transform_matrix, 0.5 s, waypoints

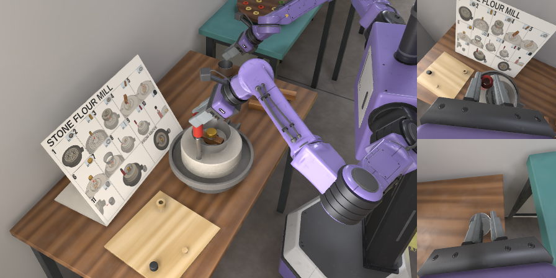R 576 -334 73, 69 -5 -73, -12 -99 -4, 20. L 557 238 281, 67 -1 -74, -1 -100 1, 25. Camera 358 1040 1065, 14 -67 -72, -98 -21 0
right matrix: 0.718 -0.118 0.686 0.576 -0.113 -0.992 -0.052 -0.334 0.687 -0.041 -0.725 0.073; gripper: 0.020
left matrix: 0.739 -0.011 0.673 0.557 -0.004 -1.000 -0.012 0.238 0.673 0.006 -0.739 0.281; gripper: 0.025

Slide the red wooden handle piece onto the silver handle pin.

right matrix: 0.718 -0.118 0.686 0.576 -0.114 -0.992 -0.052 -0.334 0.687 -0.041 -0.725 0.073
left matrix: 0.739 -0.011 0.673 0.558 -0.004 -1.000 -0.011 0.238 0.673 0.005 -0.739 0.244; gripper: 0.000
